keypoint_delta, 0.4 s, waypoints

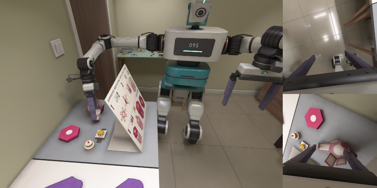R -261 480 558, 7 96 -27, -27 28 92, 118. L 418 341 437, 0 100 0, -98 0 22, 128. Base. Camera 512, -1 55 84, 100 1 0

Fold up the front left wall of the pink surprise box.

R509511469484546560483474562 L500500500 B500500500
